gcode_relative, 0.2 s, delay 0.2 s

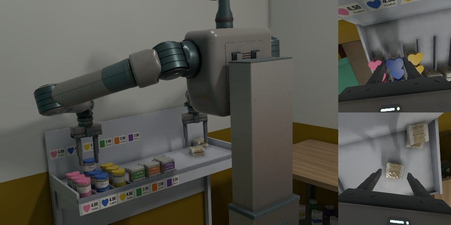R 598 -286 72, 7 -9 -99, -37 -93 6, 94. L 592 336 109, 0 1 -100, -3 -100 -1, 60. Base. Camera -991 999 630, 80 -56 -19, -58 -81 -5

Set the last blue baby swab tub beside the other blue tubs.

T1 G91 G1 X0.9 Y-0.9 Z-4.0 A0.0 B-0.2 C0.0 S90.8
T2 G91 G1 X-4.0 Y0.1 Z-6.9 A0.0 B0.0 C0.0 S58.5
